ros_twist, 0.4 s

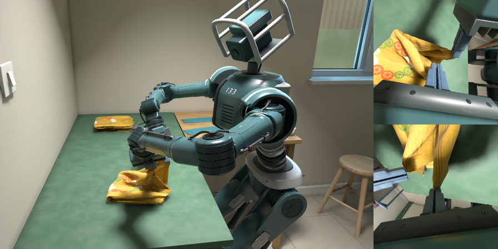R 339 14 107, -27 44 -86, -3 -89 -45, 3. L 393 74 114, -20 -64 -74, -97 4 23, 2. Base. Camera 436 1079 616, -15 -93 -33, -99 15 3

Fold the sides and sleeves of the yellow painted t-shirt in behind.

right_twist: {linear: {x: -0.001, y: -0.043, z: -0.005}, angular: {x: -0.06, y: -0.04, z: -0.02}}
right_gripper: {position: 0.003}
left_twist: {linear: {x: 0.000, y: 0.000, z: 0.000}, angular: {x: 0.00, y: 0.00, z: 0.00}}
left_gripper: {position: 0.003}
cmd_vel: {linear: {x: 0.000, y: 0.000}, angular: {z: 0.000}}
